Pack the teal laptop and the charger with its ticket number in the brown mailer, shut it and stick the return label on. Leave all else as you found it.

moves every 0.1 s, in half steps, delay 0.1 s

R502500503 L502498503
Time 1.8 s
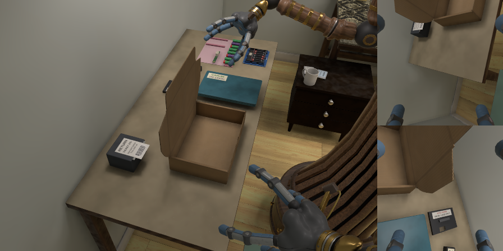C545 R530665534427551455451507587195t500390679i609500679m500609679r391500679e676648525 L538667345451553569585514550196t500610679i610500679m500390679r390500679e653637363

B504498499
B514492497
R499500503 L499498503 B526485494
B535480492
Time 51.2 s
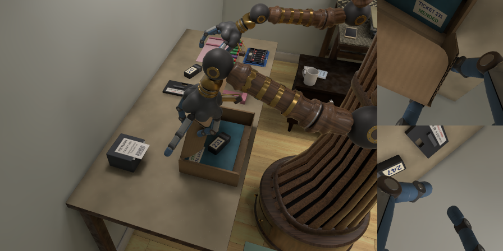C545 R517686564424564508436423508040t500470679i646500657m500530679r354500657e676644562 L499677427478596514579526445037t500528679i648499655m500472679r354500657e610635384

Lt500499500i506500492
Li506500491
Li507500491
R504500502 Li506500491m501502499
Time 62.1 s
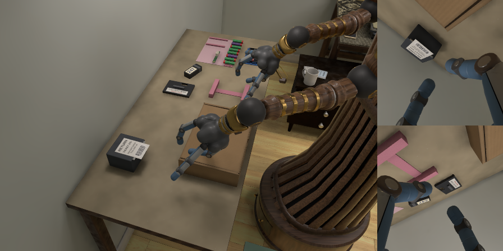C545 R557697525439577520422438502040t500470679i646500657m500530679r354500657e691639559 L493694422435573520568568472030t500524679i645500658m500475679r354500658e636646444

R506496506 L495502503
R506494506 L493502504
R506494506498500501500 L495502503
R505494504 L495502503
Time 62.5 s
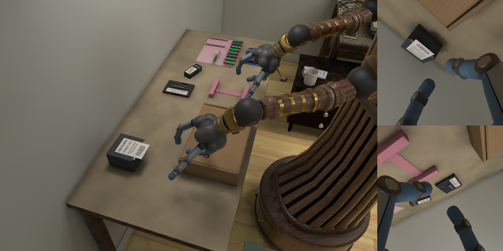C545 R558696526439577519422438502040t500470679i646500657m500530679r354500657e693638560 L491695423435573520568568472030t500524679i645500658m500475679r354500658e635646443

R505494504498502501500 L495502503
R508494505 L493500504
R508496505 L493500504e494502487
R506496506 L494502506502500499500e495502484
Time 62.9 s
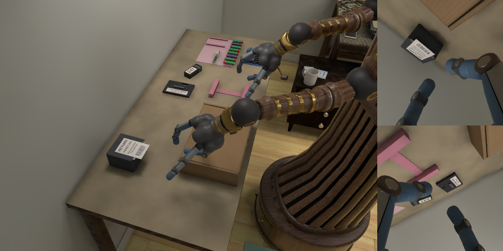C545 R559695527439577519422437504040t500470679i646500657m500530679r354500657e694637561 L489695424435573521568568472030t500524679i645500658m500475679r354500658e634646442

R505494504498500501500 L495502503e494502487
R505494504 L497504502e498502485
R505496504 L512520504499500498500e518510449
R506494506498500501500 L524532504500500496500e535514404
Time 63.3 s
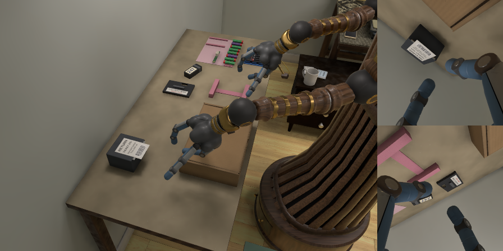C545 R559694528439577518422437504040t500470679i646500657m500530679r354500657e696637561 L488697425436574521569567472030t500524679i645500658m500475679r354500658e633646439

R508494505 L517524501e528510377
R507494503 L501506497e507500369
R505494504 L483488499501500502500e484488367
R505494509498502501500 L460472508503502505500e459478361
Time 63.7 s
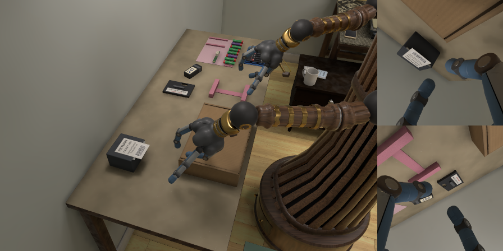C545 R560693529438577518423437505040t500470679i646500657m500530679r354500657e697636562 L490702425437575520570566472030t500524679i645500658m500475679r354500658e639648417

R512488516496502500500 L448484515e439470378
R519478523494502501500 L453506522503502501500e433470414
R522474529492502502500 L458516523e434470437
R524476532492502502500 L456518524502500499500e429466445
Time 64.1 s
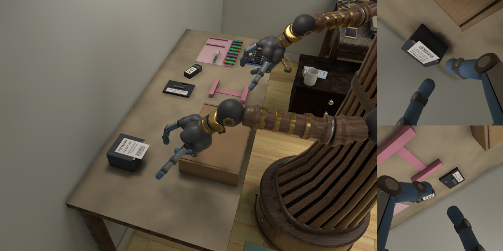C545 R563689533438577516423437508040t500470679i646500657m500530679r354500657e701634564 L480701428437574521569567473030t500524679i645500658m500475679r354500658e628643392

R526474535492502502500 L448528530503500498500e408454446
R526470535493502504500 L438536533e391444456
R519476528495502503500 L441538527502502499500e408456491
R513486518497502502500 L456536520
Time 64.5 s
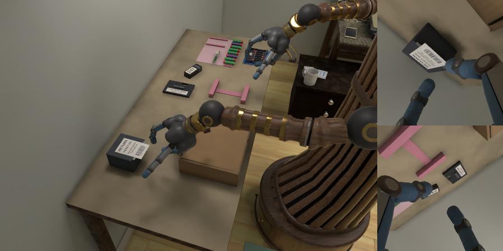C545 R568684540437577512424436513040t500470679i646500657m500530679r354500657e709628568 L467707435437575522570566474030t500524679i645500658m500475679r354500658e608633381

R508494509498500501500 L473528514
L487518506
L498508501
L502502499
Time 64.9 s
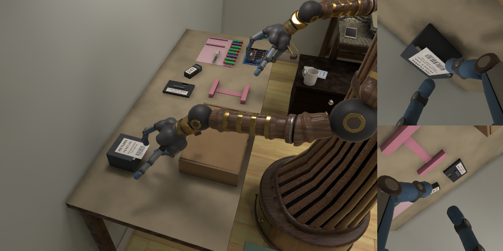C545 R569682542437576511425436514040t500470679i646500657m500530679r354500657e712626569 L461713437438575523570566474030t500524679i645500658m500475679r354500658e598629384

hold
L503500501
hold
hold
